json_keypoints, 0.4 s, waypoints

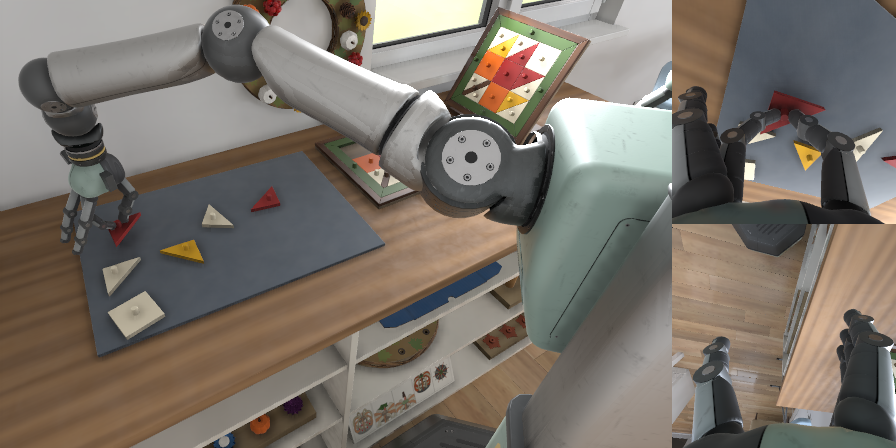R 423 -138 247, -1 -1 -100, 47 88 -1, 126, tips 0 -75 145, 23 74 147, 0 74 147, -23 74 147. L 122 853 66, 1 0 -100, 91 -42 1, 7, tips 0 14 144, 23 -88 140, 0 -11 146, -23 -89 140. Base. Camera -406 294 646, 73 16 -67, 24 -97 3
{"right": {"points": [423.9, -136.9, 367.3, 388.2, -202.4, 248.2, 457.4, -73.7, 246.4], "thumb": [0.0, -75.3, 145.1], "index": [23.0, 73.7, 146.7], "middle": [0.0, 73.7, 146.7], "ring": [-23.0, 73.7, 146.7]}, "left": {"points": [120.0, 853.0, 185.6, 134.0, 847.2, 65.8, 109.3, 858.7, 65.5], "thumb": [0.0, 14.0, 144.3], "index": [23.0, -88.4, 139.9], "middle": [0.0, -10.9, 146.0], "ring": [-23.0, -89.4, 139.8]}, "base": [0.0, 0.0, 0.000]}

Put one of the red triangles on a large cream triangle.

{"right": {"points": [425.3, -137.4, 366.6, 389.6, -202.8, 247.5, 458.7, -74.1, 245.8], "middle": [0.0, 73.6, 146.7], "ring": [-23.0, 73.6, 146.8]}, "left": {"points": [201.2, 771.8, 191.2, 211.7, 767.1, 71.3, 193.7, 775.8, 71.1], "thumb": [0.0, 6.3, 141.5], "index": [23.0, -78.9, 144.4], "middle": [0.0, 0.1, 141.5], "ring": [-23.0, -89.2, 140.0]}}
